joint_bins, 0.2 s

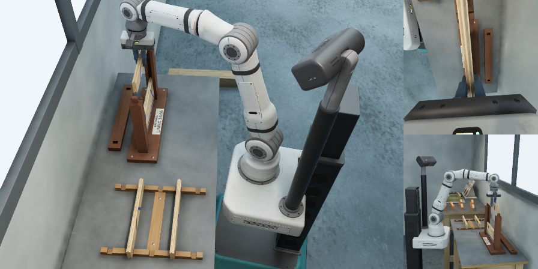R joints 16 15 80 0 85 65, 552 -137 340, 0 0 -100, 99 17 0, 13. Torso joints 368. Base. Camera 109 902 1242, 13 -63 -76, -98 -21 1

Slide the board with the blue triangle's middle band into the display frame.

128 128 139 128 117 128 3 128 128 128 128
